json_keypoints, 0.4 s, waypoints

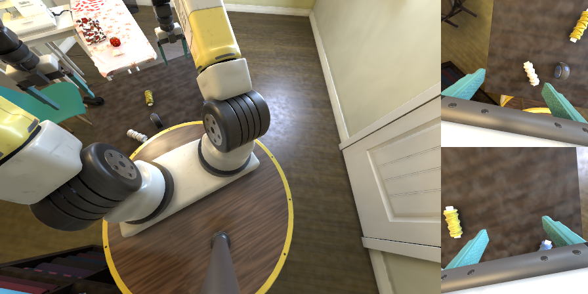R 705 -181 204, 0 0 -100, 0 -100 0, 104. L 527 269 289, 0 0 -100, 0 -100 0, 110. Camera -81 -29 708, 38 -21 -90, -47 -88 0
{"right": {"points": [705.6, -181.2, 323.6, 705.4, -119.3, 203.6, 705.3, -243.3, 203.6]}, "left": {"points": [527.3, 268.8, 409.0, 526.9, 203.7, 289.0, 527.0, 333.7, 289.0]}}

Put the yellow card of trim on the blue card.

{"right": {"points": [708.2, -104.9, 285.5, 710.1, -53.0, 165.4, 704.9, -156.9, 165.6]}, "left": {"points": [545.5, 327.5, 408.8, 545.4, 262.5, 288.8, 545.4, 392.5, 288.8]}}
